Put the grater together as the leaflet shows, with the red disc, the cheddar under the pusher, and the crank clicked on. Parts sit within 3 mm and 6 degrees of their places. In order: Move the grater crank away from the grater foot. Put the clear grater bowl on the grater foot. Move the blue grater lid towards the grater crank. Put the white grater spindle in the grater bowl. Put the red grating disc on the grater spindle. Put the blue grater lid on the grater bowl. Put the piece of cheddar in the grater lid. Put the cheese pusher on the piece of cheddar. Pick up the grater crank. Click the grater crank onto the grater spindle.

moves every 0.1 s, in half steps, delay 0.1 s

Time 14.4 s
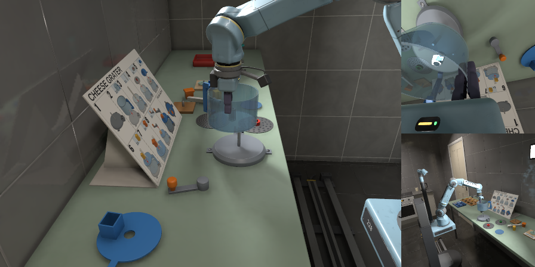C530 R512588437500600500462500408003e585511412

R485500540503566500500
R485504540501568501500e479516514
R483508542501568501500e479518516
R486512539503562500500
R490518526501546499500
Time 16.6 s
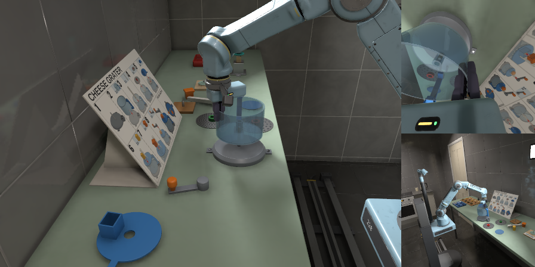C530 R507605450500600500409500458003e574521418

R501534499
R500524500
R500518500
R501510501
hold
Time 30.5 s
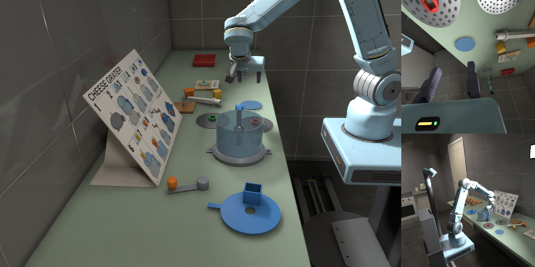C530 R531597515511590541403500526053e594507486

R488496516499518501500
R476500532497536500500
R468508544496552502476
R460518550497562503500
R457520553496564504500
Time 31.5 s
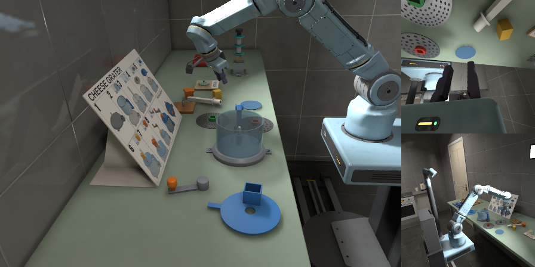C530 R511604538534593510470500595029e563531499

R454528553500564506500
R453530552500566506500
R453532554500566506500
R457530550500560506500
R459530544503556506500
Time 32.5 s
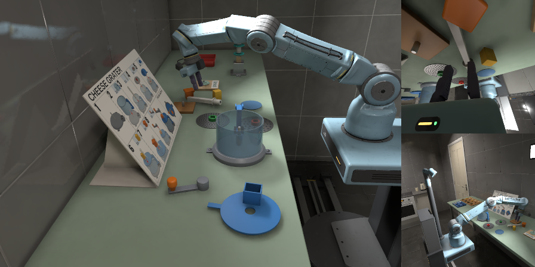C530 R494617557526595485550500587029e550559521

hold
hold
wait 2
R501514499
R506528497
R507542495
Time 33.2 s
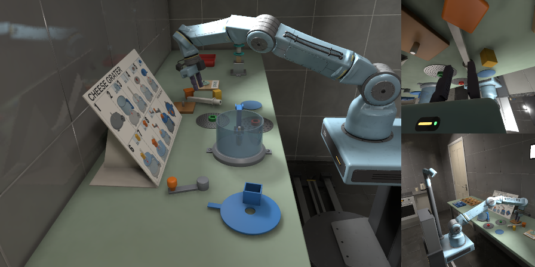C530 R495620556526595485550500587029e549559520

R507546495
R507546495
R505542494
R503530494
R500520494
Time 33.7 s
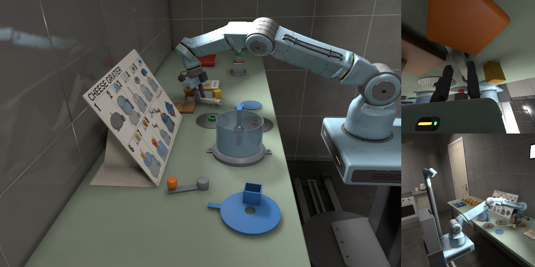C530 R496631555526595485550500587029e548561518

hold
R500502500
R501500501499500501481
hold
hold
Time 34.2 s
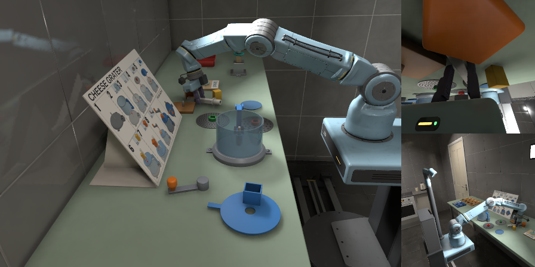C530 R496632555525596485550501587017e548561518

hold
hold
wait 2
R500500500500500500490
hold
hold
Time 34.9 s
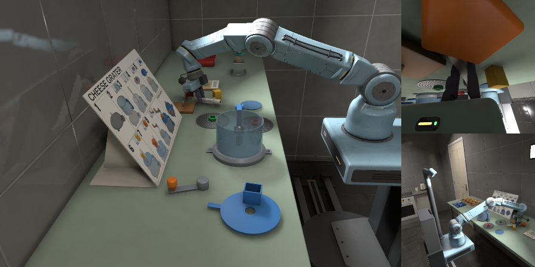C530 R496632555525596485550501587015e548561518

hold
hold
R507492490
R515484481e511466483
R516470477501498501500e515456478
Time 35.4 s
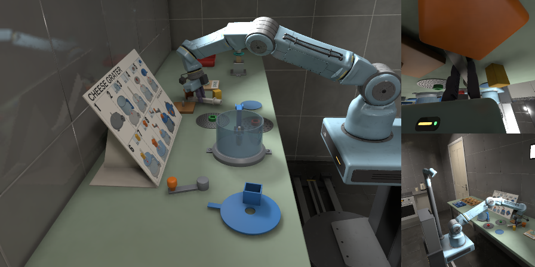C530 R498631553525596485550501587015e549558516

R512458475503492506500e520446469
R514440458508480515500
R517424440512466525500
R518418424513456533500
R518420416510450539500
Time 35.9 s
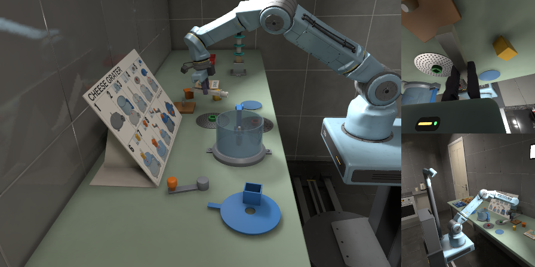C530 R502614539509599496527501596015e561534500

R517424413507446542500
R515430413503446544500
R513436409499446545500
R513440409493446546500
R513442409489444544500
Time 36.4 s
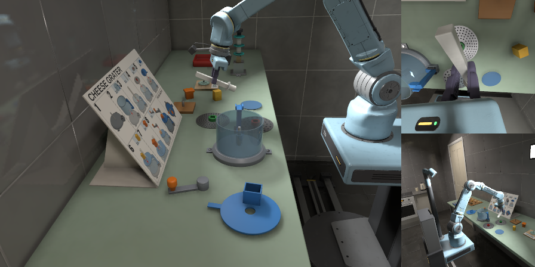C530 R507596515469595492476500597015e590509494

R515444410485446543500
R515450410480446539500
R515456413476448535500
R516460414473450532500
R517460413470448532500
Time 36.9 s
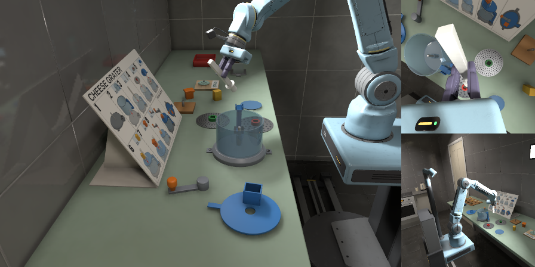C530 R512582490451575456433500574015e605502501

R517464410466446528500
R519468409462444527500
R522478408457444523500
R523488413457446517500
R522510417458448513500
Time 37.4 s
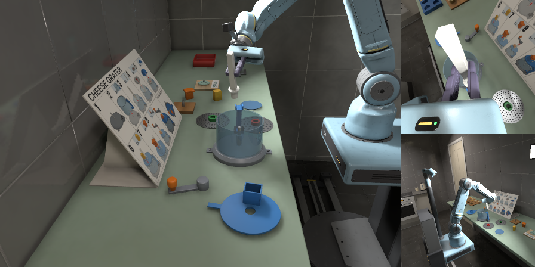C530 R518575466470542414405500532015e599505506

R520534428462454509500
R511546456472470504500
R506546479485484502500
R504528493
R500512500
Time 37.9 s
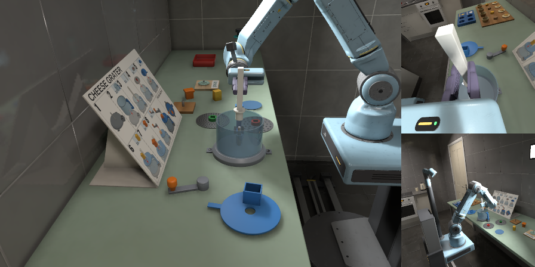C530 R522585455491523403400499509015e583515512

hold
hold
hold
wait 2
R501512501
R501522501500502500500
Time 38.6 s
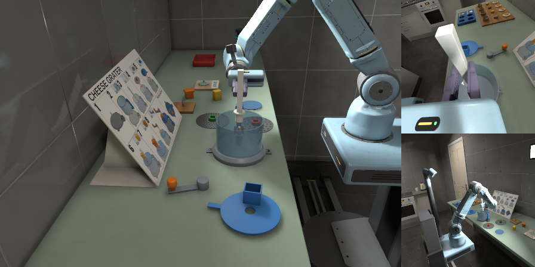C530 R522586455491523403400499509015e582515512

R500526503
R500522500
R500520500
R500520500
R500522500
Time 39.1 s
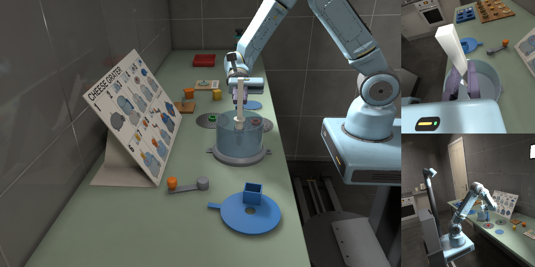C530 R522592456490523403400499510015e579518513

R500522500e489512512
R501520499
R501518501
hold
hold
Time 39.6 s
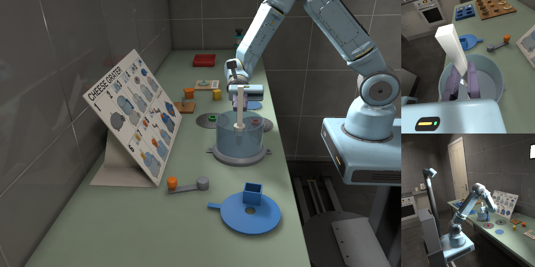C530 R522596456490522403400499510015e576521515

R500502500500500500512
hold
hold
hold
hold
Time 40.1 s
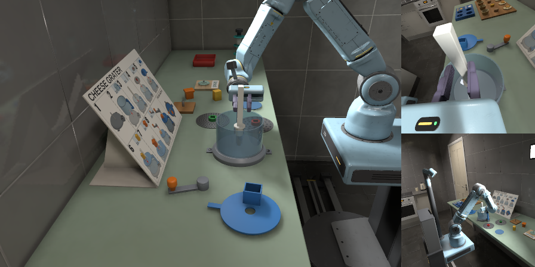C530 R522597456490522403400499510027e576521515

hold
R499490507
R496478516501500499500
R500464530
R505458542503500500500
R516476566514500499500
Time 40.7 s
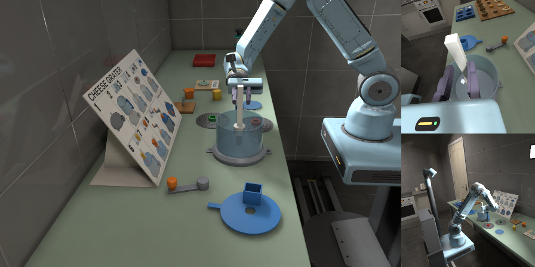C530 R522590462490524403400500510027e581517516

R526504587530498497523
R535534598539498495500
R540556602546498494500
R543572604551500495500
R543578599551498495500
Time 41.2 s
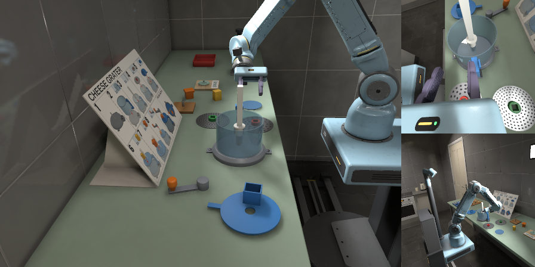C530 R531600488492557419400499509050e590512518

R541578589548498495500
R535576578542498495500
R525558550531500496500
R515540528520500496500
R507520510
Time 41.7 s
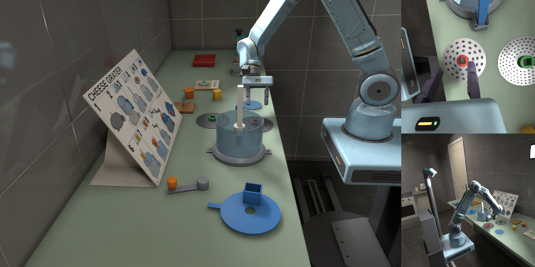C530 R538617505495581441400499508050e589512517

hold
hold
hold
hold
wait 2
R500510497
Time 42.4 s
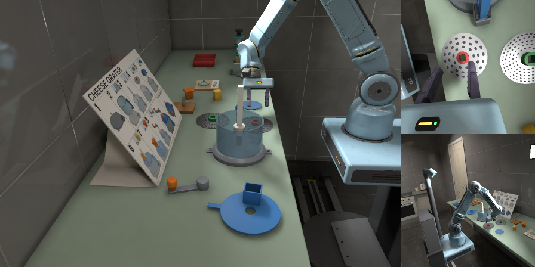C530 R539618505495581442400500508050e589512517

R498524493
R498538487
R497544486
R498542487
R500534489
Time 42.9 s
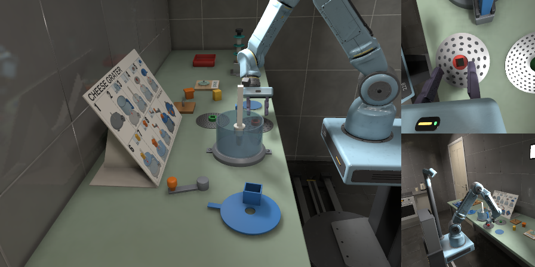C530 R538627502495581442400500508050e582517519

R502524491
R504516493
R504508496
hold
hold
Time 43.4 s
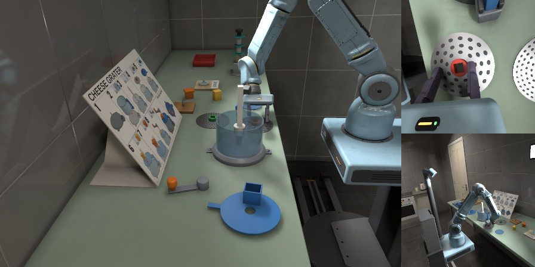C530 R539631501495581442400500508050e580519520

R499500501500502500475
hold
R500500500500500500500
hold
hold
hold
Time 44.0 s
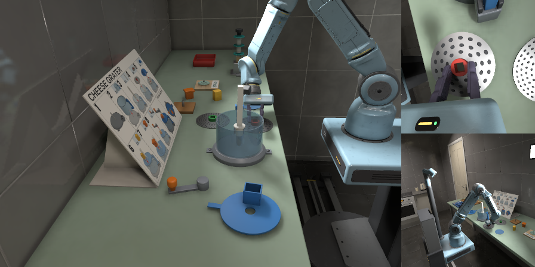C530 R539631501495581442400500508030e580519520

hold
R500500500500500500490
hold
hold
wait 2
R500482500
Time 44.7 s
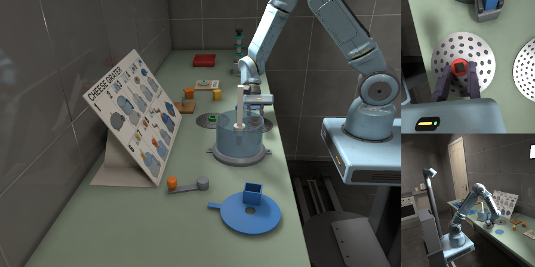C530 R539631501495581442400500508030e580519520

R500460500
R499426499
R498398496
R498382493
R495374490
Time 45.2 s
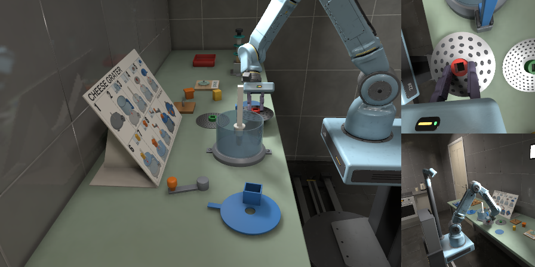C530 R539613500495581442400500508030e594508512

R492378482
R488378475
R484382467
R480386454
R472396436
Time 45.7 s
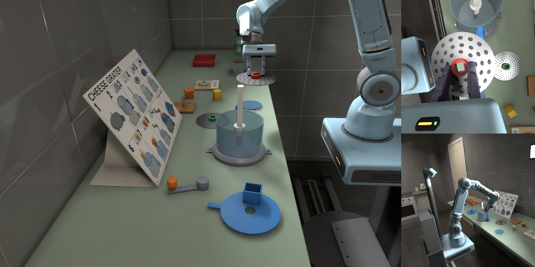C530 R536580494495581442400500509030e610501504

R464414418
R456448403
R451482393
R451516393
R458538407
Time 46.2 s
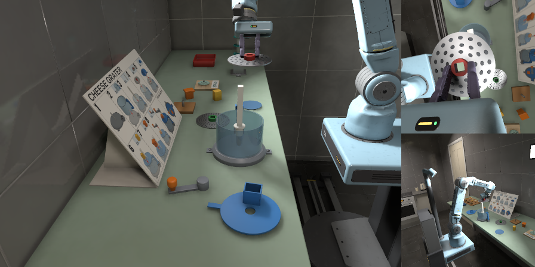C530 R526565469495581442400500508030e605502498

R470542435
R484534464
R494520486
hold
hold
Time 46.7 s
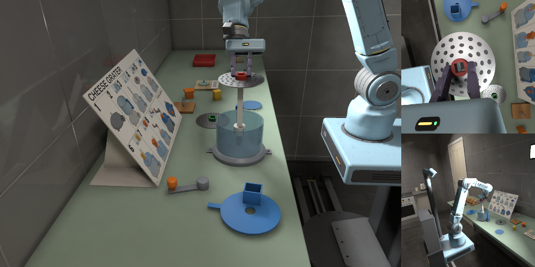C530 R520573456495581442400500508030e599504495

hold
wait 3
R501510501
R500518503
R499522501
R499522501
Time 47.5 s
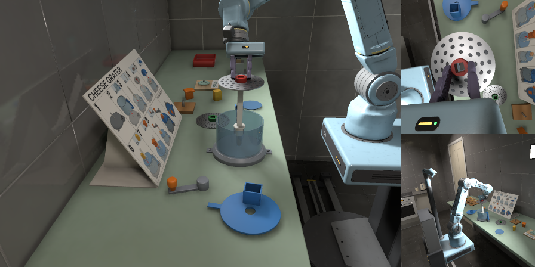C530 R520575457495581442400500508030e598505495

R500526500
R500532500
R500546500
R501560501
R500566500
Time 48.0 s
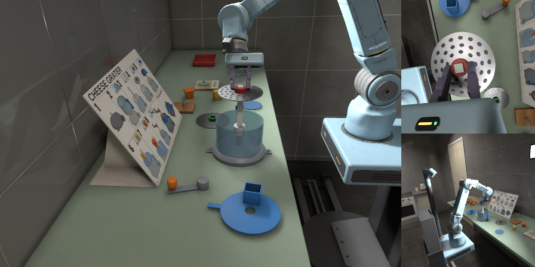C530 R520585457495581442400500508030e594507496

R500566500
R500568500e465518511
R500564500
R501552501
R500536500
